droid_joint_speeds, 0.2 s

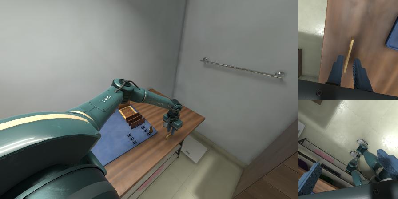R joints -19 130 36 113 -51 85 90, 370 -278 420, -1 -1 -100, -76 -65 1, 110. L joints 82 34 -113 69 -86 62 25, 542 249 57, 0 0 -100, 18 98 0, 20. Torso joints 454. Base. Head 40 34. Camera 97 57 621, 63 53 -56, 64 -77 0

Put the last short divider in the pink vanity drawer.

[0.00, 0.00, 0.00, -0.01, 0.00, 0.00, 0.00, 0.00, -0.08, -0.05, 0.00, -0.09, -0.01, -0.05, -0.03, 0.82, 0.000, 0.000, 0.000, 0.00, 0.00, 0.00]
